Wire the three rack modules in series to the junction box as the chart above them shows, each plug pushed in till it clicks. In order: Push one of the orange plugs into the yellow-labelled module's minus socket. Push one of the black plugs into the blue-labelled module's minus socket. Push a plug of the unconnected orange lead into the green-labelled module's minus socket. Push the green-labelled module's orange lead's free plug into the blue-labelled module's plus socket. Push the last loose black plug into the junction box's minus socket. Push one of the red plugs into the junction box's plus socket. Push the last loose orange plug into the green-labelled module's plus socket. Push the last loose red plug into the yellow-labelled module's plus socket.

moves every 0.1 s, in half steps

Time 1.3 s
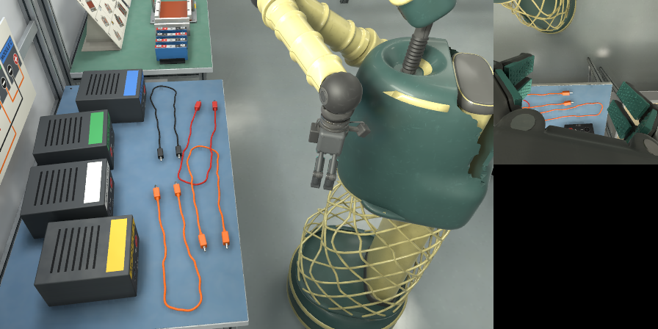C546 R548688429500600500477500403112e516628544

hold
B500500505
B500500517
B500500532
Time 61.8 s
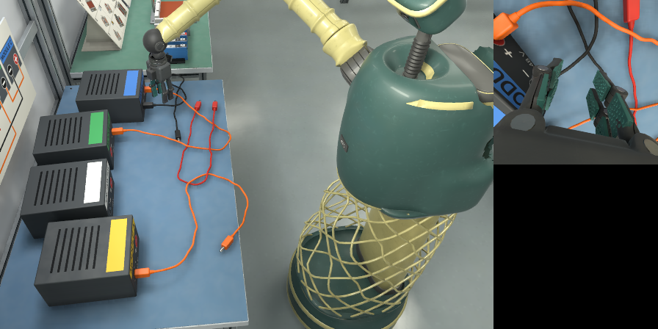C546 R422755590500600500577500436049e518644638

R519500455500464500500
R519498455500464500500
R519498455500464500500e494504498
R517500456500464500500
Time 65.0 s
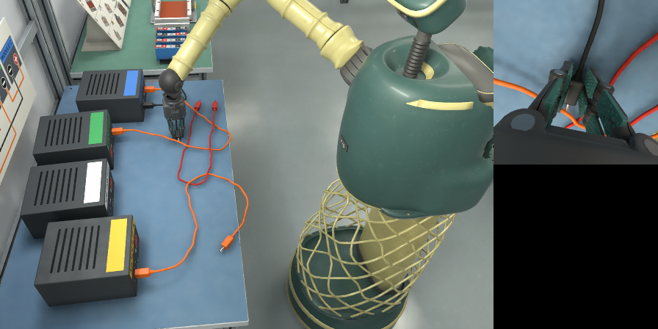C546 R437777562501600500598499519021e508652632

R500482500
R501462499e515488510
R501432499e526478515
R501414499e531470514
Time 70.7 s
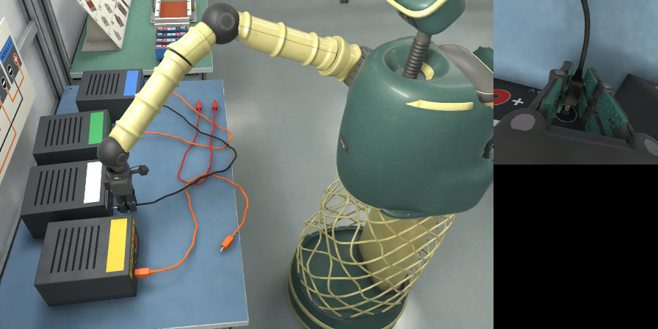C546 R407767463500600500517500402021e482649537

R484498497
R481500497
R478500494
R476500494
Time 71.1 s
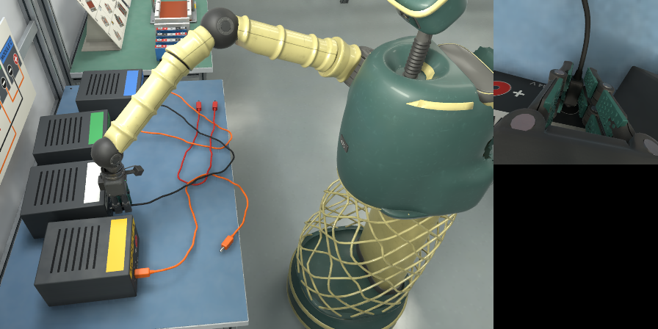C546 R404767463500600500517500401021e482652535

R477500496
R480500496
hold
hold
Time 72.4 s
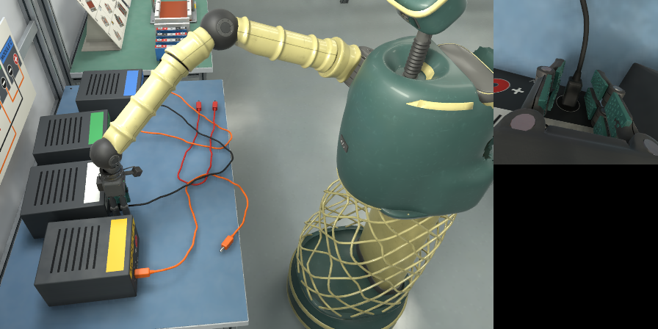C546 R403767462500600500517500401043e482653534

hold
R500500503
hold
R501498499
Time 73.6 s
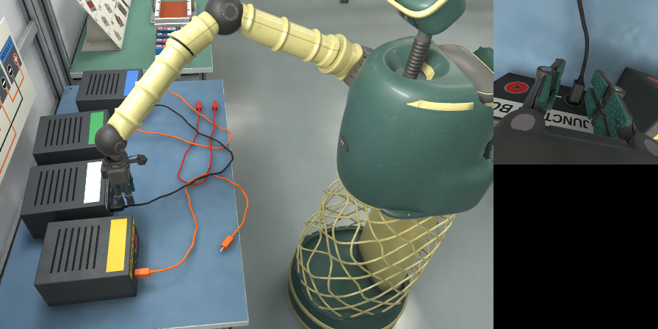C546 R408757468499600500513500401043e485644539

R539480586500524497500
R535494596500530497500
R534500597501534499500e525454565
R534500600501534499500
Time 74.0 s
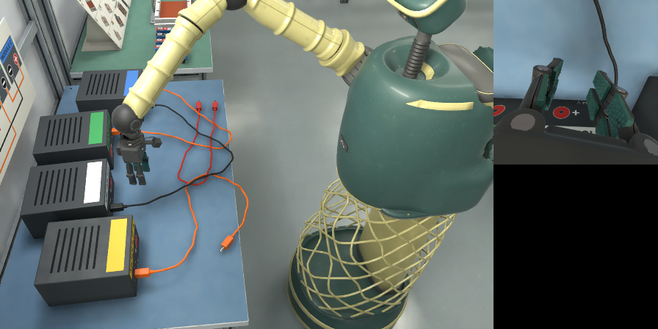C546 R416755489500600500490500400049e490631554

R533500601501534499500
R533498601500534500500
R534498600500534500500e532464558
R534498600501534499500e532468558
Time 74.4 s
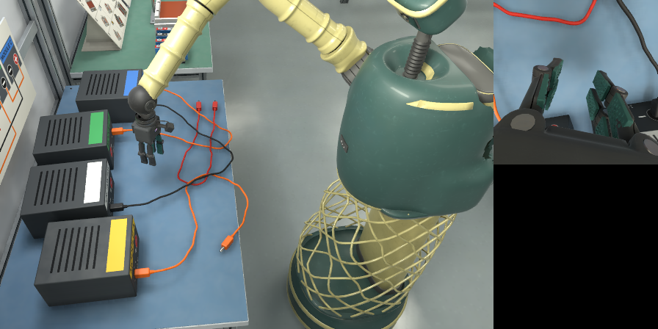C546 R424755511499600500465500406049e497622567

R533500599501532499500
R533500596501532499500
R534500597501534499500
R534498597500534500500e534474549
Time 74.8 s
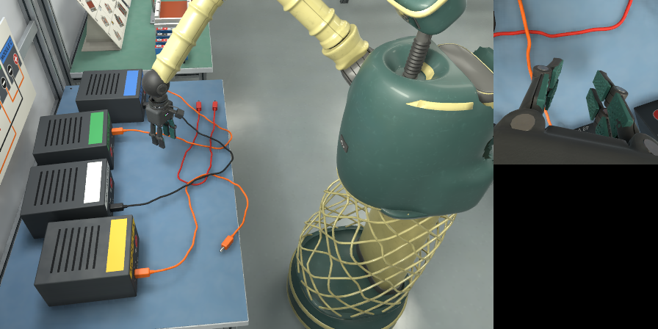C546 R431755533500600500443500418049e504615577

R533498599500534500500e534476552
R533500599501532499500e534478543
R534500597501532499500e535480539
R534498597501534499500e536480540
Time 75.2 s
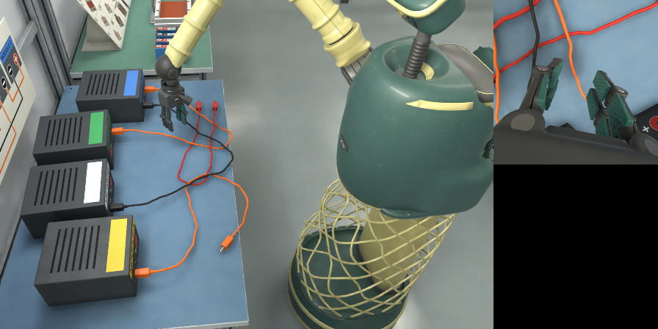C546 R438755554500600499424500435049e512610588

R533498599501534499500e535482539
R533500599501532499500e535482536
R534500597501532499500e536484538
R534498597501534501500e536486535
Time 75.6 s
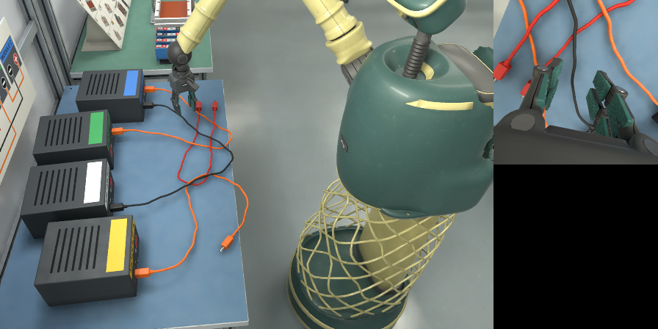C546 R446755576500600499410500457049e520607598

R534500597503534500500e535488533
R533504599501532499500e530492532
R533512596501532499500e523496531
R529518585501530499500
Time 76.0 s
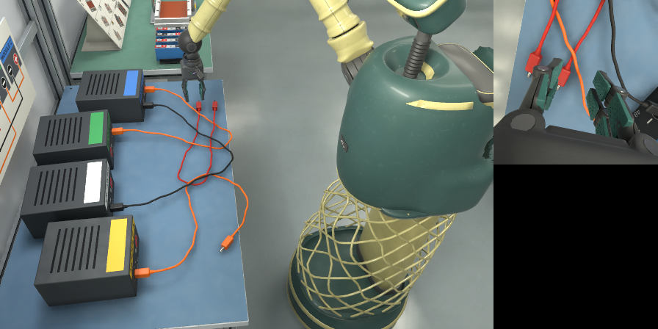C546 R452757595500600499402500478049e527605606

R522520562500522500500
R513516536501514501500
R505506515503506500500
hold
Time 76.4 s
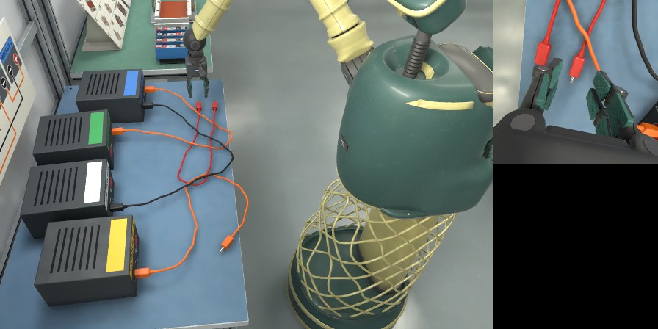C546 R455760605500600500401500490049e528606609

R501498499
hold
R500500497
hold
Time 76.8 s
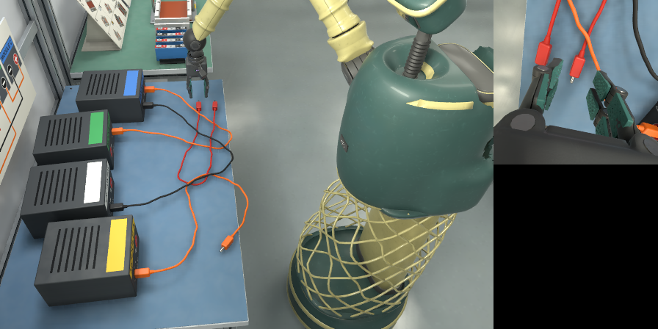C546 R455760605500600500401500489049e528606609

R498498493
hold
hold
hold
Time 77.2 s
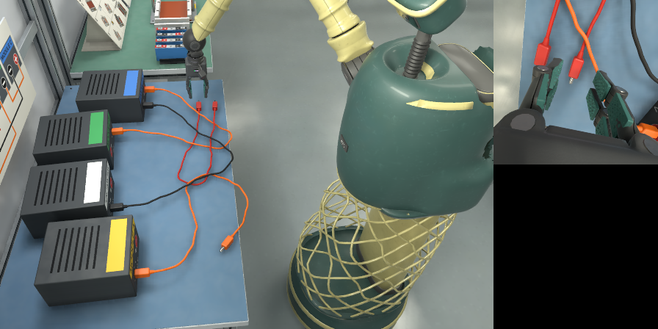C546 R455760604500600500401500489049e528606608

R499536507500504500484
R499570513500506500500e458540508
R499574510500504500500
R499556504
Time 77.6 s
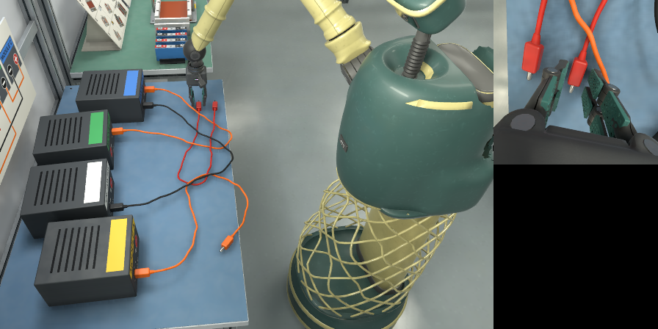C546 R455773606501600500400501492033e521612609

R501532499
R502518494
R502508489
R502504480
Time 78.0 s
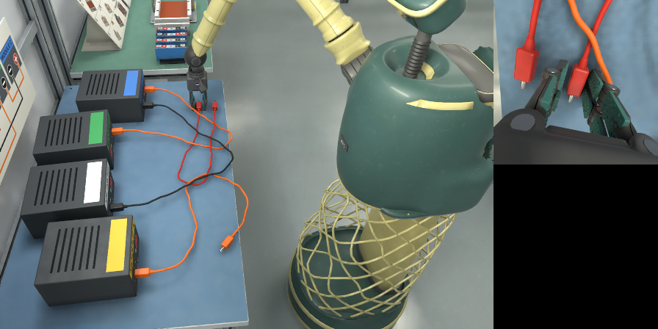C546 R455777605500600500400500492033e517615608

R501500474
R504498474
R503498484
hold
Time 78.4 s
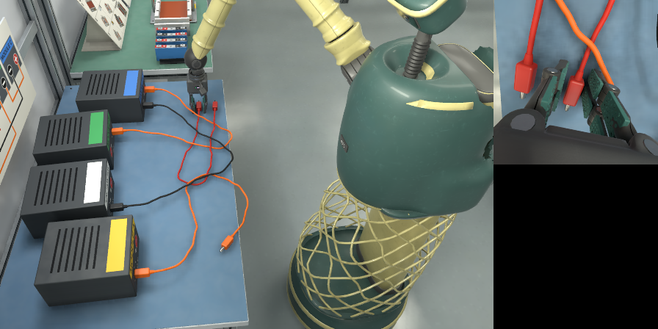C546 R455777601500600500400500492033e516614604

hold
hold
R500498497
hold
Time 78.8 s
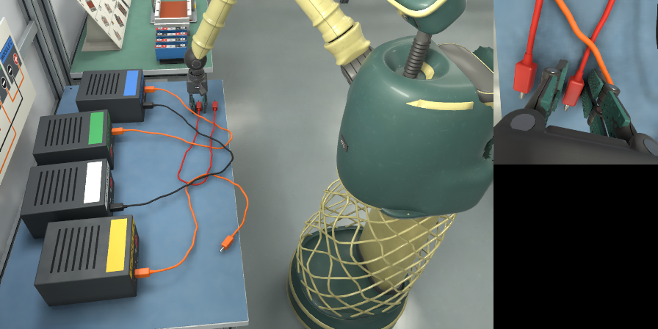C546 R455777601500600500400500492033e516614604

R501498499
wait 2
R502498504500504500500
R502500507500508500500
hold
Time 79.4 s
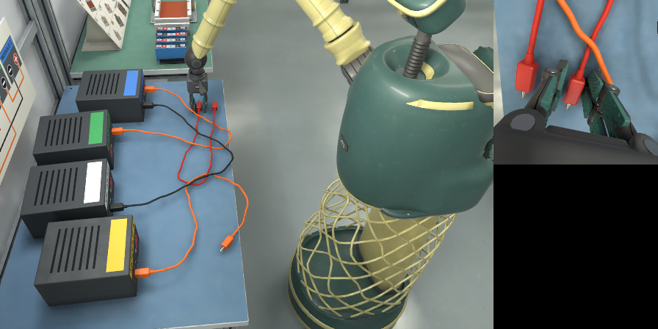C546 R456777601500600500400500495033e516614604

hold
R500498500500500500468
hold
hold
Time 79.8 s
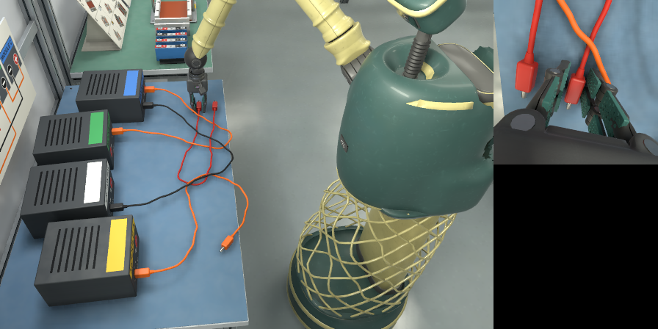C546 R456777602500600500400500496020e516614604

hold
R501498501
R501492514e512500519
R499484531
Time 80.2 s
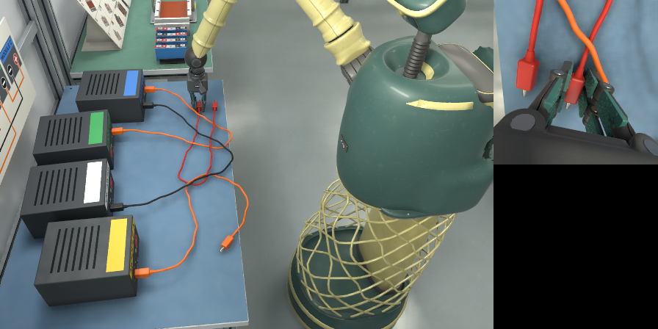C546 R456776603500600500400500496021e517614606

R497472551
R497462564
R498442562
R500424551e560472532
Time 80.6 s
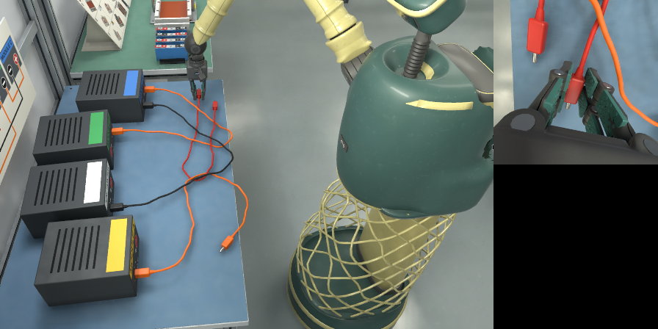C546 R455768616500600500400500496021e526612615

R502412528e560464516
R501414511e550462501
R500446503
R500482500
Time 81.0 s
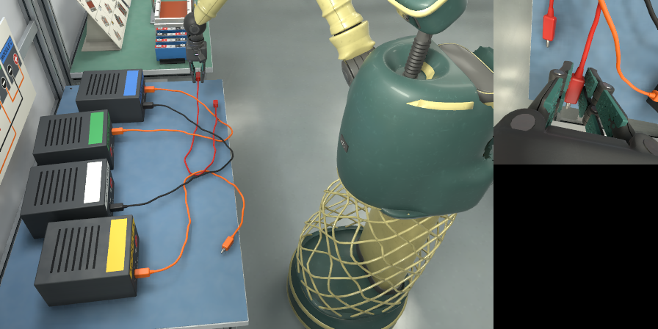C546 R455751620500600500400500496021e536605617

hold
hold
hold
R501496496
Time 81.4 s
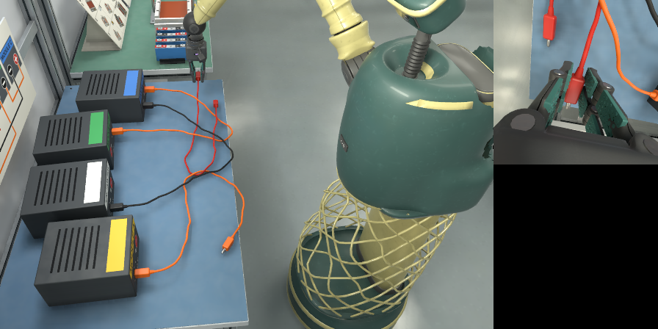C546 R455752620500600500400500496021e536605617

hold
R500498497
hold
hold
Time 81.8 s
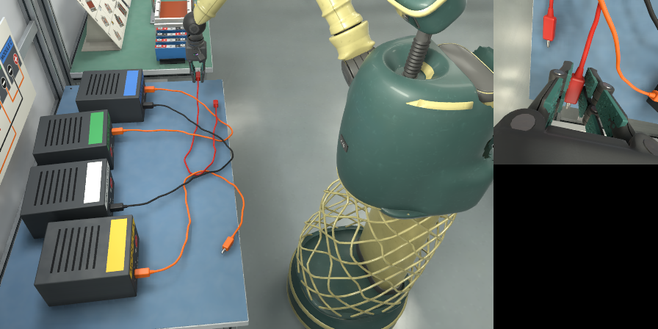C546 R455752620500600500400500496021e536605616

R496498478500492500500
R486498455500484500500
R476498431500476500500
R469498411499470501500e475506477
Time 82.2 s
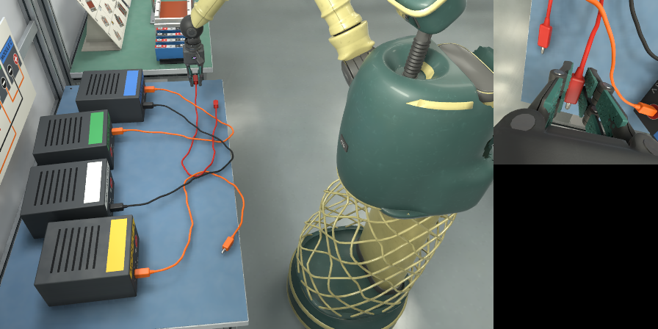C546 R452751611500600500401500485021e533604613

R469498403499466501500e470508476
R469498405500466500500e470510476
R467498404499466501500
R469500403497466500500
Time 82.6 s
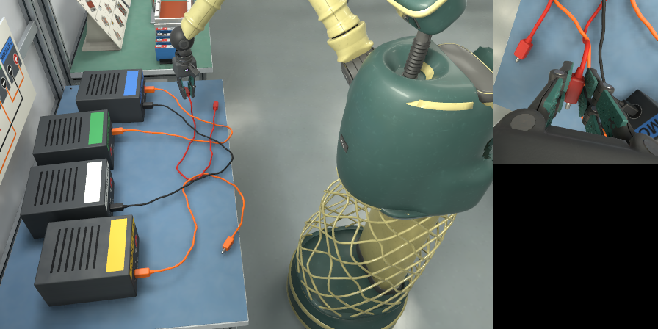C546 R445751590500600501408500460021e526606606

R469500403497466500500
R469500403499466501500e464514468
R467500404500466500500e463516470
R467498404500466500500e464518468
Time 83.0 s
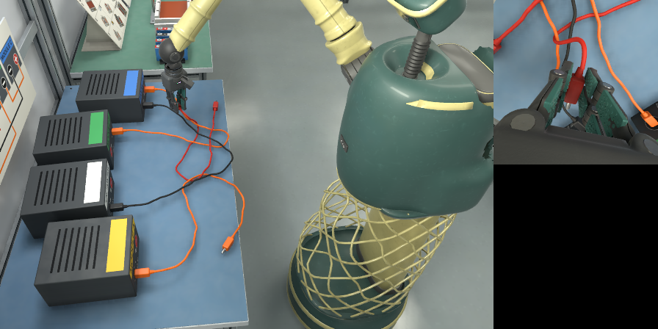C546 R438751571500600501420500440021e518609598

R467500404497466500500e465520467
R467498404497466500500e464520465
R469498403499468501500e464520465
R469500403499468501500e464522462
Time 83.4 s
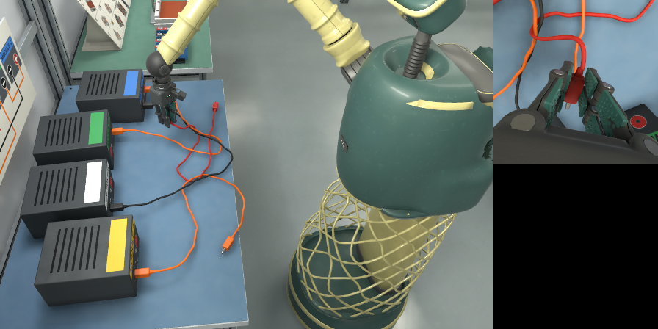C546 R430751548500600500441500419021e510613589

R469500405499466501500e464526460
R469498405499466501500e465526458
R469498405499466501500e465528458
R467500404499466501500e465532455
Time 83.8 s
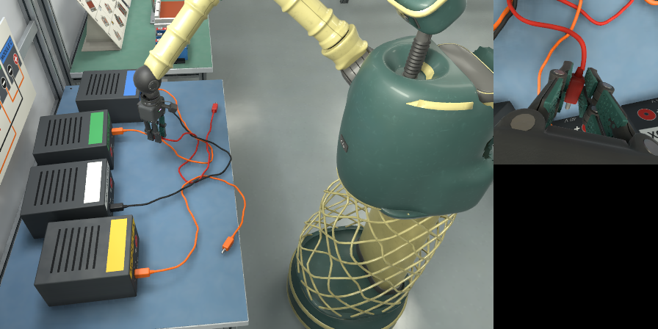C546 R423751527500600500464500407021e502619579

R467500404500468500500e465534452
R467502404500468500500
R469510405497466500500
R471524410497466500500
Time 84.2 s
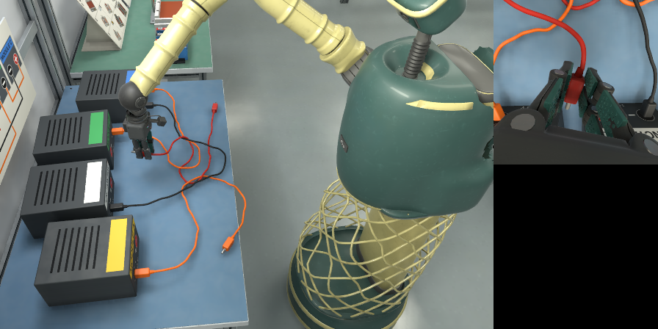C546 R417752508500600501486501401021e494627567

R468544421499466501500
R469560435499468501500e459564458
R472558459499474501500e466560475
R475544483499482501500e477546487
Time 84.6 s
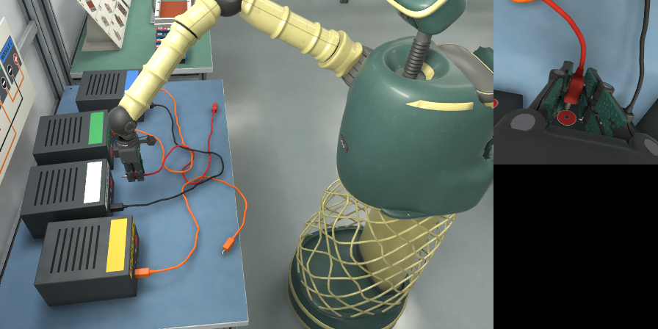C546 R409764492501600501513500401021e485640558

R486522495497492503500e487524497
R497506497e496506502
hold
hold
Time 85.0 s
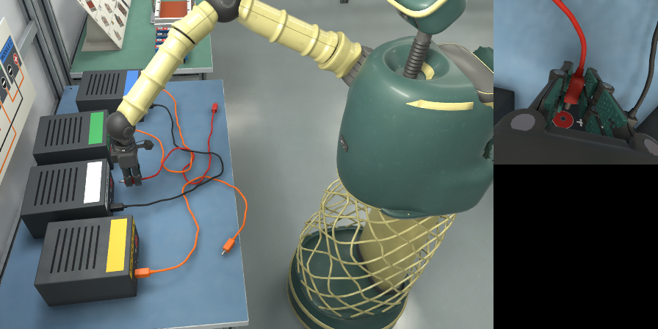C546 R408767491500600499517499401021e484643557

hold
hold
R500500503
R500500506
